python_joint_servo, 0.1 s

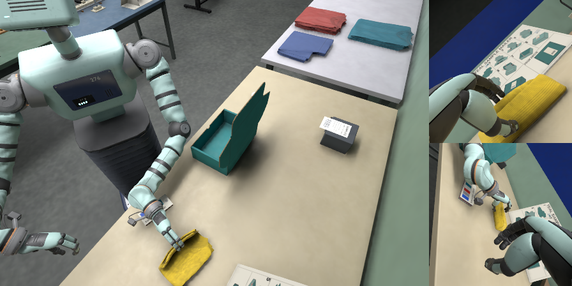R joints 42 39 -7 96 101 -97 -17, 558 -206 913, 22 7 -97, 30 94 13, 26, tips 13 20 104, 18 59 105, 4 59 105. L joints 51 12 -52 69 -19 -86 117, 657 70 825, 69 23 -69, -66 -22 -72, 42, tips 12 -13 104, 18 -68 105, 3 -67 105. Torso joints 217. Base. Camera 883 128 1579, -56 25 -79, 45 89 -4
right.servo_j([0.731, 0.678, -0.131, 1.670, 1.767, -1.691, -0.300])
right.gripper.move(0.026)
right.move_thumb(0.013, 0.020, 0.104)
right.move_index(0.018, 0.059, 0.105)
right.move_middle(0.004, 0.059, 0.105)
left.servo_j([0.894, 0.213, -0.912, 1.209, -0.332, -1.503, 2.043])
left.gripper.move(0.042)
left.move_thumb(0.012, -0.013, 0.104)
left.move_index(0.018, -0.068, 0.105)
left.move_middle(0.003, -0.067, 0.105)
torso.move(0.217)
base.move(0.000, 0.000, 0.000)

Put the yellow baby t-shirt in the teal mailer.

left.servo_j([0.893, 0.208, -0.896, 1.203, -0.286, -1.487, 2.008])
left.gripper.move(0.034)
left.move_thumb(0.012, -0.017, 0.104)
left.move_index(0.018, -0.063, 0.105)
left.move_middle(0.003, -0.062, 0.105)
